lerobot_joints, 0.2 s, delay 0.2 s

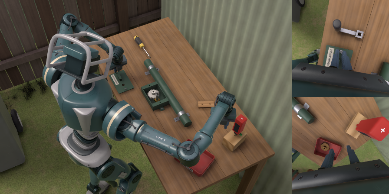R joints 113 82 -105 92 -87 97 -29, 406 -500 213, 0 0 -100, 63 -78 0, 40. L joints 100 43 -126 113 -106 72 -37, 419 245 46, 10 25 -96, 93 -36 1, 10. Torso joints 440. Base. Camera -491 -907 1678, 43 43 -80, 68 -73 -3
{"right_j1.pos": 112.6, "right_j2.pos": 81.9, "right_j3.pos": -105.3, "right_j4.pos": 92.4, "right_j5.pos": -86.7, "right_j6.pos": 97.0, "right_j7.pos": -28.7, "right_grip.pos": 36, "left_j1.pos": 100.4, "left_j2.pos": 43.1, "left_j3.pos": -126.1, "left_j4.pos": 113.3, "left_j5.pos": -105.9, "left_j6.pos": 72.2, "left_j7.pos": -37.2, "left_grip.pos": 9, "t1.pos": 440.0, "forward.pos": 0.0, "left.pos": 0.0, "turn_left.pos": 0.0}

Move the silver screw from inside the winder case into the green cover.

{"right_j1.pos": 113.3, "right_j2.pos": 66.9, "right_j3.pos": -103.5, "right_j4.pos": 66.1, "right_j5.pos": -85.6, "right_j6.pos": 100.9, "right_j7.pos": -7.8, "right_grip.pos": 36, "left_j1.pos": 99.2, "left_j2.pos": 42.6, "left_j3.pos": -126.6, "left_j4.pos": 112.4, "left_j5.pos": -106.7, "left_j6.pos": 71.1, "left_j7.pos": -37.0, "left_grip.pos": 0, "t1.pos": 439.7, "forward.pos": -0.2, "left.pos": 0.0, "turn_left.pos": 0.0}
